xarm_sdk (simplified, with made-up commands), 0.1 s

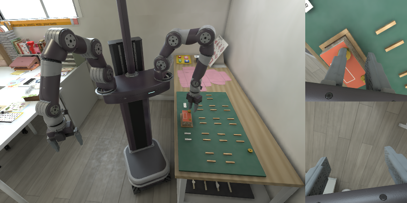R 340 -411 1034, 0 0 -100, 0 100 0, 94. L 192 353 900, 0 0 -100, 93 38 0, 34. Base. Camera 931 -165 1621, -77 23 -59, 33 94 -5
right.set_servo_cartesian([340.5, -411.1, 1033.5, 180.0, -0.1, -180.0])
right.set_gripper_position(850)
left.set_servo_cartesian([192.0, 353.1, 900.1, 179.9, -0.1, 112.2])
left.set_gripper_position(305)
base.move(0.0, 0.0, 0.0)

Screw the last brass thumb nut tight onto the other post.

right.set_servo_cartesian([340.8, -410.6, 1033.6, 179.9, -0.1, -180.0])
left.set_servo_cartesian([230.1, 388.6, 898.6, 180.0, -0.1, 131.7])
base.move(0.0, -0.1, 0.0)
